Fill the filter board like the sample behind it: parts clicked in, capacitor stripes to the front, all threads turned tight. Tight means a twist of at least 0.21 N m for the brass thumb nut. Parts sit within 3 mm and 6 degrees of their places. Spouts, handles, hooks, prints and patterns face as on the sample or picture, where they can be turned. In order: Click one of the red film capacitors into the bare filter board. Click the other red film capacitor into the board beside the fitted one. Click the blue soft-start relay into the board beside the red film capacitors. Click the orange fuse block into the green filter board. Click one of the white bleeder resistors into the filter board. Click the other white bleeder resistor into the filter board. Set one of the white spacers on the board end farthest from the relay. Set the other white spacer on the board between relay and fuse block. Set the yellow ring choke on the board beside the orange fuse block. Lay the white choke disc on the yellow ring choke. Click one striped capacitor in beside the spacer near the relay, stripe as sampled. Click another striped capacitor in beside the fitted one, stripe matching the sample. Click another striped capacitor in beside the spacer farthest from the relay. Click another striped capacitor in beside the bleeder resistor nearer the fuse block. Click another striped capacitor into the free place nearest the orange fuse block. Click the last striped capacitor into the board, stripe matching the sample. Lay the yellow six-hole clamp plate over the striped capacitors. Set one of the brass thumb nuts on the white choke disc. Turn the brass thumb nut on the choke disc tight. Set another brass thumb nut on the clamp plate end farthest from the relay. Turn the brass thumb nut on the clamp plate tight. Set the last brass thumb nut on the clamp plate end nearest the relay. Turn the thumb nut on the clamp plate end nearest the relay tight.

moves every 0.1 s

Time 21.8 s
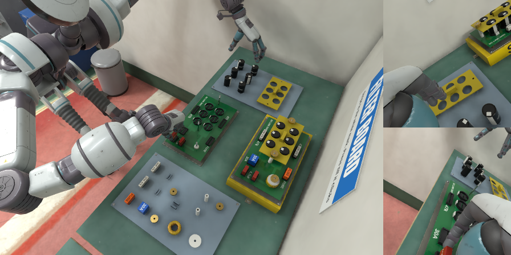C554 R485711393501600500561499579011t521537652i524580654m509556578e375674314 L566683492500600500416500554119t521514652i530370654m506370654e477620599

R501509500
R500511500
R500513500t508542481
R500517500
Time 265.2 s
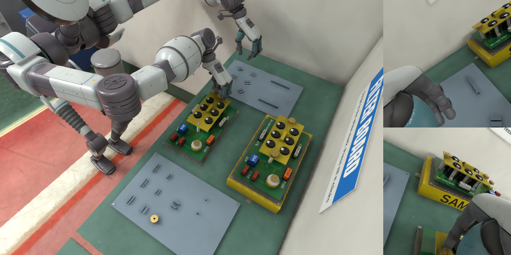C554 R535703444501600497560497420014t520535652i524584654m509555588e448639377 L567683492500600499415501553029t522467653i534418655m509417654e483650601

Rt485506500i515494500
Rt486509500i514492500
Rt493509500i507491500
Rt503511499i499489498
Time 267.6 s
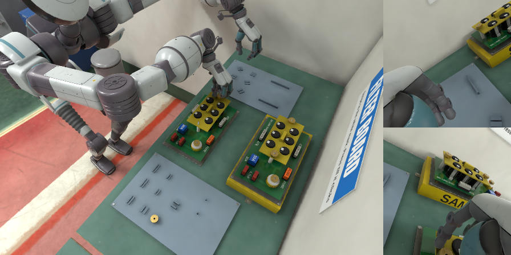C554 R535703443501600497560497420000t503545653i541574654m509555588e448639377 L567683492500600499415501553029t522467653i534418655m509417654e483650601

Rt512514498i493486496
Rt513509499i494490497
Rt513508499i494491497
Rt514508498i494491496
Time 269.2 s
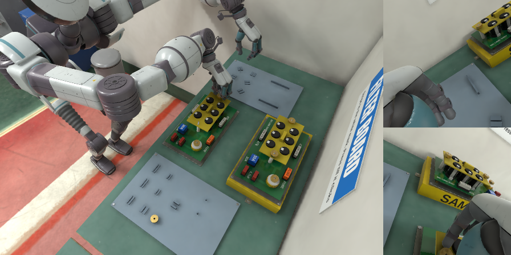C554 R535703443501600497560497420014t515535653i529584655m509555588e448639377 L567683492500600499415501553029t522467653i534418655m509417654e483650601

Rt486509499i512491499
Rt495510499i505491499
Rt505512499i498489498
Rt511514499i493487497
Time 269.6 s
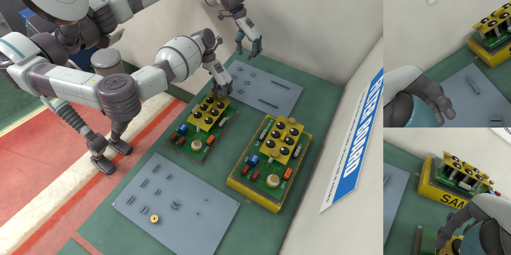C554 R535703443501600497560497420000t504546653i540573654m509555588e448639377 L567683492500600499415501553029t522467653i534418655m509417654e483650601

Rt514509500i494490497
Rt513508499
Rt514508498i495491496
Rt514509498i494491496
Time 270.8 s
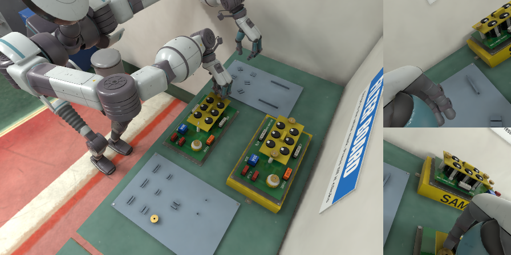C554 R535703443501600497560497420011t521537653i523582655m509555588e448639377 L567683492500600499415501553029t522467653i534418655m509417654e483650601

Rt498497499i503503499
Rt491500500i509500500
Rt485505500i514495500
Rt484509500i514491500
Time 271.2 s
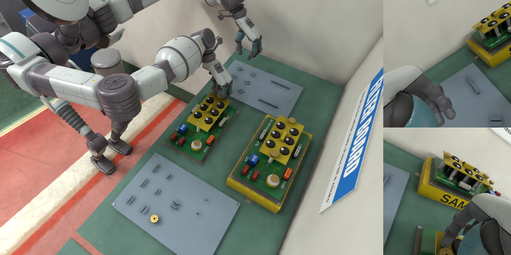C554 R535703443501600497560497420012t512536653i533583655m509555588e448639377 L567683492500600499415501553029t522467653i534418655m509417654e483650601

Rt491510499i508491499
Rt501511499i500490498
Rt510513499i494487497
Rt512514498i493486496
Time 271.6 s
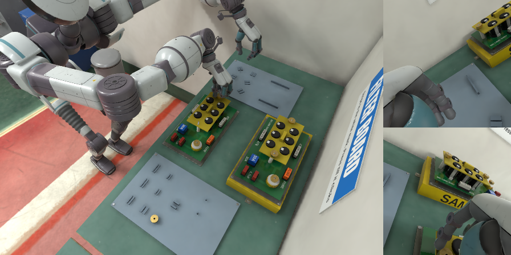C554 R535703443501600497560497420000t505546653i539572654m509555588e448639377 L567683492500600499415501553029t522467653i534418655m509417654e483650601

Rt513509499i494490497
Rt513508499i494491497
Rt514508498i494491496
Rt515509498i494491496
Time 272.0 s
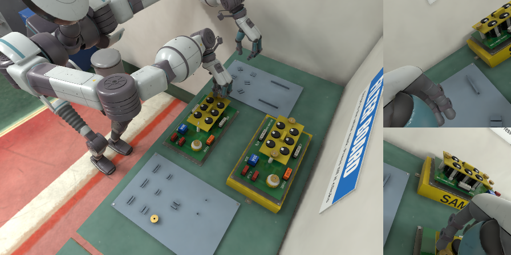C554 R535703443502600497560496420000t507544653i536574655m509555588e448639377 L567683492500600499415501553029t522467653i534418655m509417654e483650601

Rt515511496i493490495
Rt515512496i493489496
Rt514513495i494488495
Rt513515495i496486495
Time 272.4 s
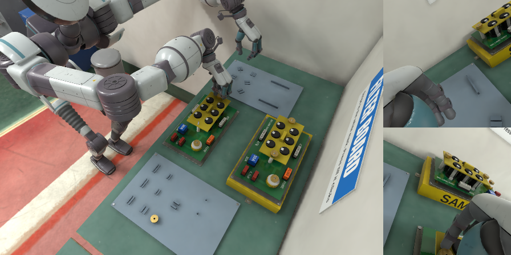C554 R535703443501600497560496420007t515539653i527579655m509555588e448639377 L567683492500600499415501553029t522467653i534418655m509417654e483650601

Rt511516495i498486496
Rt503499500i498502500
R500500500t501496500i500504500
Rt499496500i501504500
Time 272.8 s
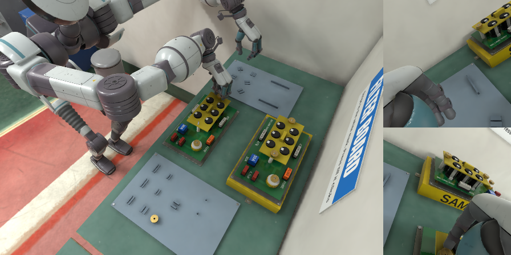C554 R535703443501600497560496420011t521537653i523582655m509555588e448639377 L567683492500600499415501553029t522467653i534418655m509417654e483650601

Rt494499500i506501500
Rt487503500i512497500
Rt484508500i515493500
Rt488509499i511491499
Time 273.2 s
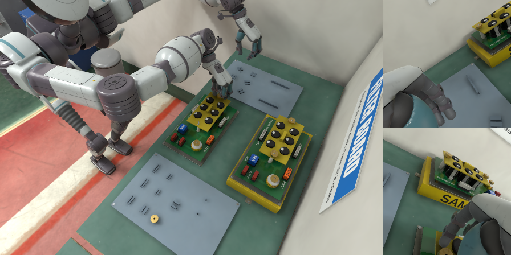C554 R535703443501600497560497420010t508538653i536581655m509555588e448639377 L567683492500600499415501553029t522467653i534418655m509417654e483650601

Rt497510499i503491499
Rt506512499i496488498
Rt511514498i493486496
Rt513509499i494490497
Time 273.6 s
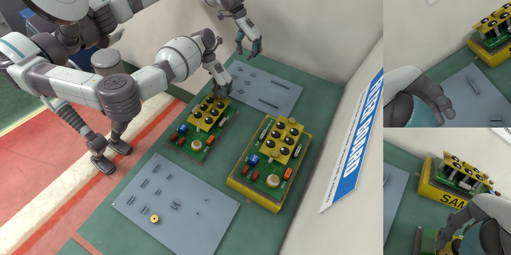C554 R535703443501600497560497420000t505547653i538572654m509555588e448639377 L567683492500600499415501553029t522467653i534418655m509417654e483650601

Rt513508499
Rt514508499i495491497
Rt514509498i494491496
Rt515510497i493490495
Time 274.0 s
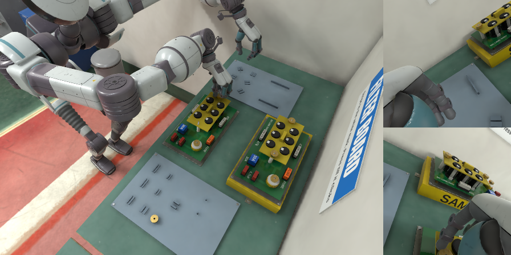C554 R535703443502600497560496420001t508544653i535575655m509555588e448639377 L567683492500600499415501553029t522467653i534418655m509417654e483650601

Rt515512496i493489495
Rt515513495i494488495
Rt514514495i495487495
hold
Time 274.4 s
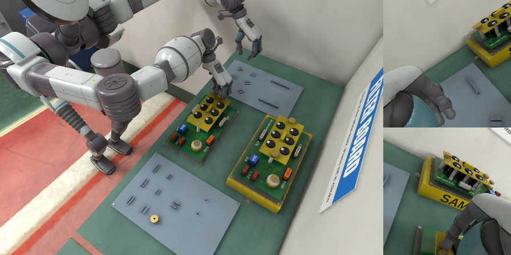C554 R535704443501600497560497420008t517539653i526579655m509555588e448639377 L567683492500600499415501553029t522467653i534418655m509417654e483650601

Rt504500500i497501500
Rt502497500i499504500
Rt501496500i500504500
Rt497498500i504502500
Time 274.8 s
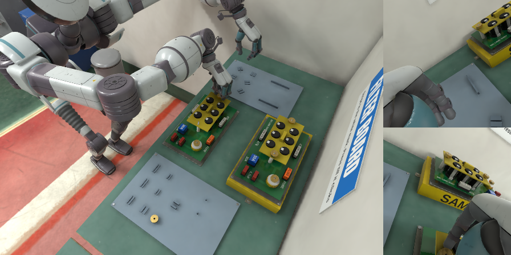C554 R535703443501600497560497420013t521536653i524583655m509555588e448639377 L567683492500600499415501553029t522467653i534418655m509417654e483650601

Rt490501500i510499500
Rt484506500i514494500
Rt485509500i513492500
Rt493510499i507491499
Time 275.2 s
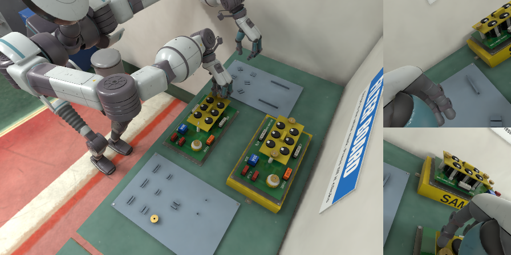C554 R535703443501600497560497420009t508538653i536580655m509555588e448639377 L567683492500600499415501553029t522467653i534418655m509417654e483650601

Rt503512499i499489498
Rt510514498i493487496
Rt512514498i493487496
Rt513509499i494491497
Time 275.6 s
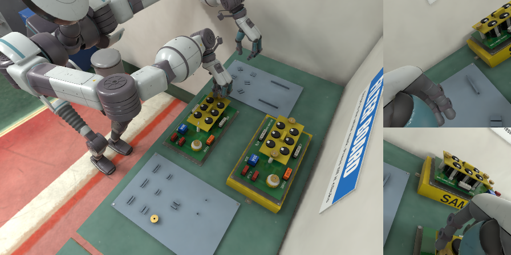C554 R535703444501600497560497420000t505547653i538573654m509555588e448639377 L567683492500600499415501553029t522467653i534418655m509417654e483650601

Rt514508499
Rt514508498i494491496
Rt515510497i494490496
Rt515511496i493490495
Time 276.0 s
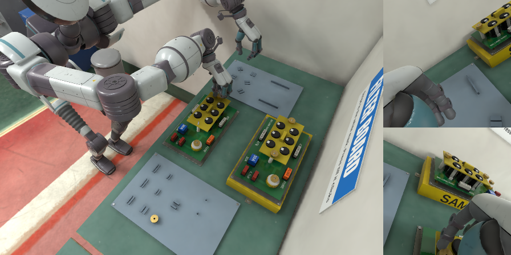C554 R535703443501600497560496420002t509543653i534576655m509555588e448639377 L567683492500600499415501553029t522467653i534418655m509417654e483650601

Rt515512496i493489496
Rt514514495i494488495
Rt513515495i496486496
hold
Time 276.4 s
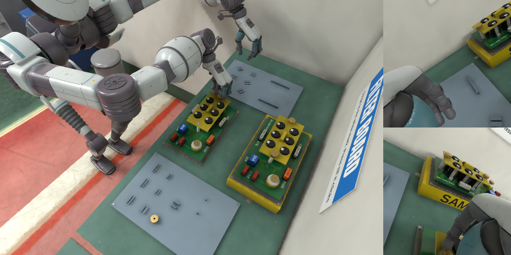C554 R535704443501600497560496420008t518539653i525579655m509555588e448639377 L567683492500600499415501553029t522467653i534418655m509417654e483650601

Rt503498500i498502500
Rt501496500i500505500
Rt498496499i502504499
Rt492499499i507501499
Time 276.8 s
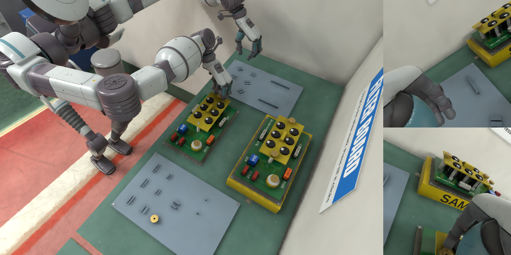C554 R535703443501600497560496420014t521535653i524584655m509555588e448639377 L567683492500600499415501553029t522467653i534418655m509417654e483650601

Rt486504500i513496500
R500501500t484509500i515492500
Rt489510500i510491500
Rt499511500i502490499
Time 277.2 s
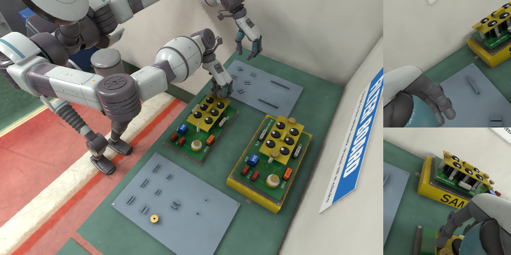C554 R535704443501600497560497420004t504542653i540577654m509555588e448639377 L567683492500600499415501553029t522467653i534418655m509417654e483650601

Rt508513499i495488497
Rt512514498i492486496
Rt514509499i494490497
Ri495491497
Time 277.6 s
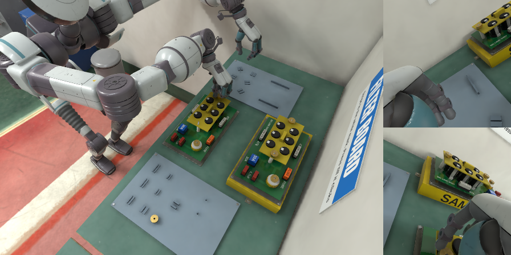C554 R535704444501600497560496420000t505547653i537573655m509555588e448639377 L567683492500600499415501553029t522467653i534418655m509417654e483650601

Rt514508498i494491496
Rt515509498i494491496
Rt515510496i493490495
Rt515512496i493489495
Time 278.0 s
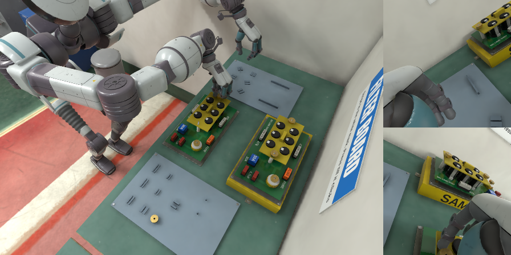C554 R535704443501600497560496420004t510542653i533577655m509555588e448639377 L567683492500600499415501553029t522467653i534418655m509417654e483650601

Rt515513495i494488495
Rt513515495i495487495
Rt511516495i497486496
Rt503500500i497501500
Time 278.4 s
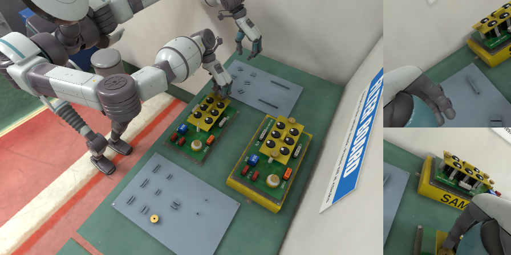C554 R535704443501600497560497420009t520539653i524580654m509555588e448639377 L567683492500600499415501553029t522467653i534418655m509417654e483650601

Rt502497500i500504500
Rt500496500i501504500
Rt495498500i505502500
Rt488502500i511498500
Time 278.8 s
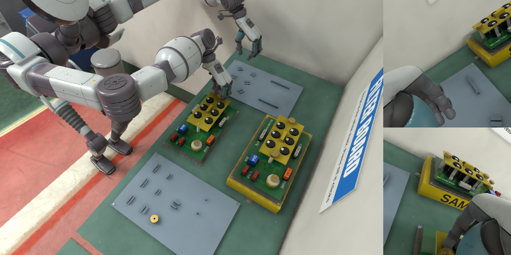C554 R535704443501600497560497420014t521535653i524584654m509555588e448639377 L567683492500600499415501553029t522467653i534418655m509417654e483650601

Rt484507500i515493500
Rt486509500i513491500
Rt495510499i505491499
Rt505512499i497489498
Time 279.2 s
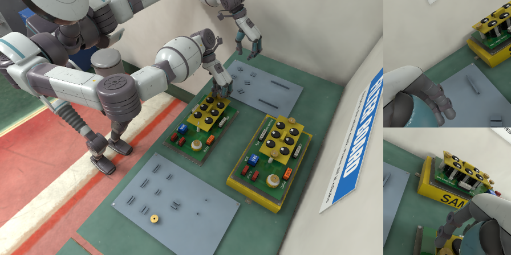C554 R535704443501600497560497420001t503543653i541575655m509555588e448639377 L567683492500600499415501553029t522467653i534418655m509417654e483650601

Rt512514498i493486496
Rt514509499i494490497
hold
Rt513508498i494491496
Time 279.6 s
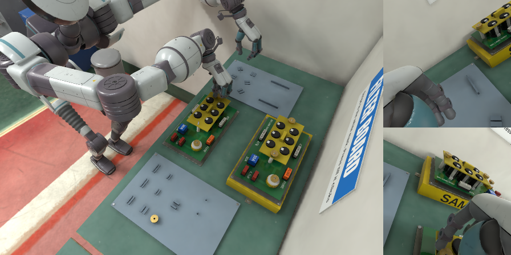C554 R535704443501600497560496420000t506546653i538573655m509555588e448639377 L567683492500600499415501553029t522467653i534418655m509417654e483650601

Rt514509498i494491496
Rt515510497i493490496
Rt515512496i493489495
Rt515513495i494488495
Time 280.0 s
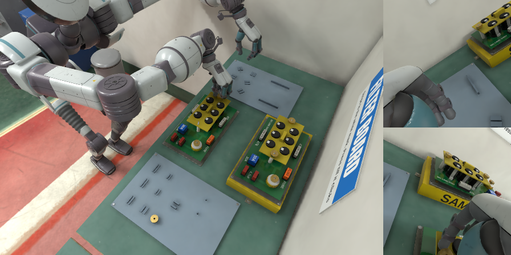C554 R535704443501600497560496420005t512541653i531577655m509555588e448639377 L567683492500600499415501553029t522467653i534418655m509417654e483650601

Rt514514495i495487495
Rt512516495i496486496
Rt505500500i496501500
Rt502498500i498503500
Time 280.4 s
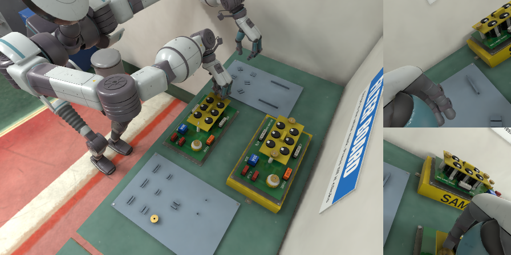C554 R535704443501600497560497420009t520538653i523581655m509555588e448639377 L567683492500600499415501553029t522467653i534418655m509417654e483650601

Rt501496499i500504499
Rt498497499i503503499
Rt491500500i509500500
Rt485505500i514495500
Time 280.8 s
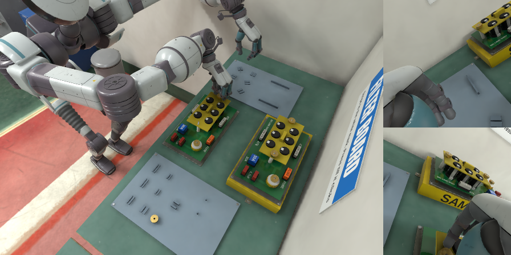C554 R535704443501600497560497420015t518535652i527584654m509555588e448639377 L567683492500600499415501553029t522467653i534418655m509417654e483650601

Rt484509500i514491500
Rt491510500i508491500
Rt501511500i500490499
Rt510514499i494487497
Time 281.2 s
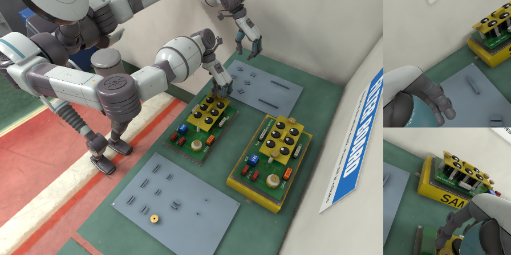C554 R535704443501600497560497420000t503545653i540574654m509555588e448639377 L567683492500600499415501553029t522467653i534418655m509417654e483650601

Rt512514498i493486496
Rt513509499i494490497
Rt514508499
Rt514508498i494491496
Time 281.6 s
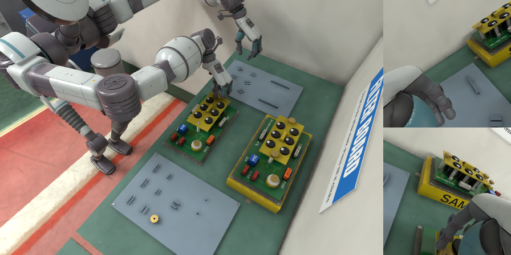C554 R535704443501600497560496420000t506545653i537573655m509555588e448639377 L567683492500600499415501553029t522467653i534418655m509417654e483650601

Rt515509497i494491495
Rt515511496i493490495
Rt516512496i494489495
Rt515514496i494488496
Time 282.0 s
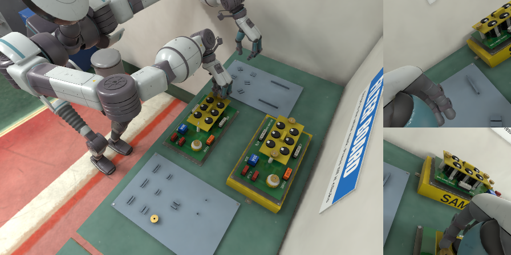C554 R535704443501600497560496420005t511541653i531578655m509555588e448639377 L567683492500600499415501553029t522467653i534418655m509417654e483650601

Rt514515495
Ri498485496
Rt503499499i498501499
Rt500496499i499504499
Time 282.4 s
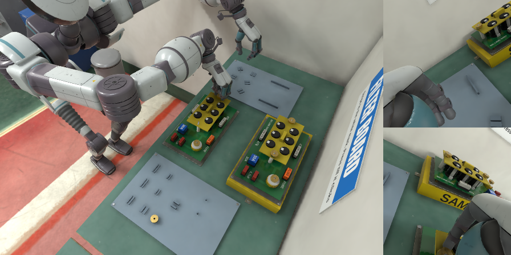C554 R535704443501600497560496420009t521538653i524581655m509555588e448639376 L567683492500600499415501553029t522467653i534418655m509417654e483650601

Rt499496500i501504500
Rt494499500i506502500
Rt487503500i512497500
Rt484508500i515493500
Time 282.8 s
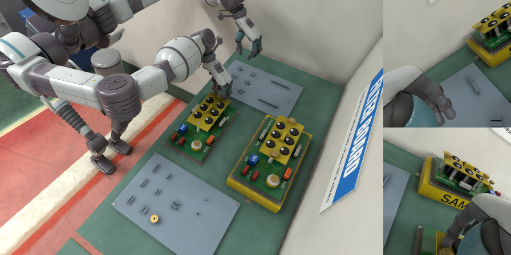C554 R535704444501600497560497420014t517535653i528584654m509555588e448639377 L567683492500600499415501553029t522467653i534418655m509417654e483650601

Rt488510500i511491500
Rt497510500i504491499
Rt506512499i496488498
Rt512514498i493486496
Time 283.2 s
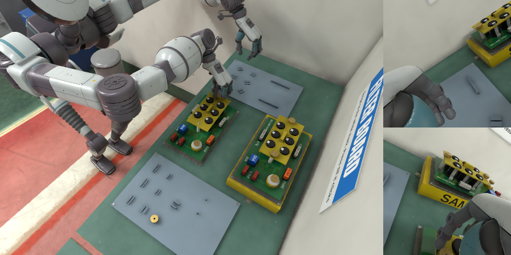C554 R535704443501600497560497420000t505546653i539572654m509555588e448639377 L567683492500600499415501553029t522467653i534418655m509417654e483650601

Rt513509499i494491497
Rt513508499
Rt514508498i495491496
Rt513510497i494491496
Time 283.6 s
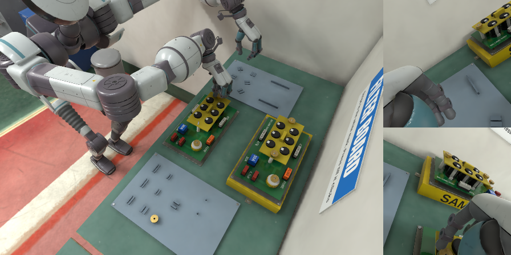C554 R535704443501600497560496420000t509544653i536574655m509555588e448639377 L567683492500600499415501553029t522467653i534418655m509417654e483650601

Rt513511497i493490496
Rt514512496i493490496
Rt514513495i494488495
Rt513514495i495487495
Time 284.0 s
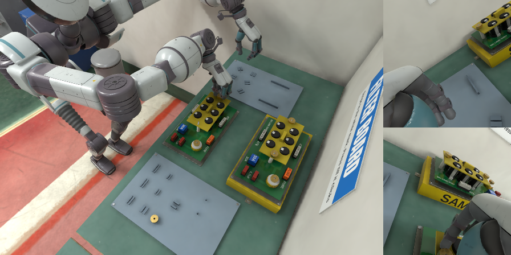C554 R535704443501600497560496420006t515540653i528578655m509555588e448639377 L567683492500600499415501553029t522467653i534418655m509417654e483650601

Rt511515495
Rt503500500i497501500
Rt502497500i499504500
Rt501496500i500505500
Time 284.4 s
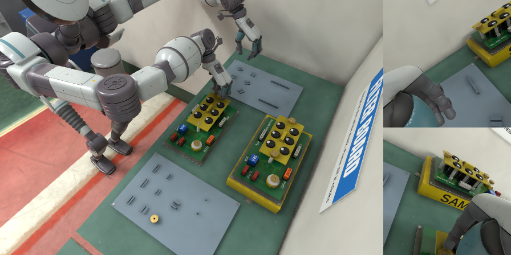C554 R535704443501600497560497420011t520537653i523582655m509555588e448639377 L567683492500600499415501553029t522467653i534418655m509417654e483650601

Rt497498500i504503500
Rt490501500i510499500
Rt484506500i514494500
Rt485509499i514491499
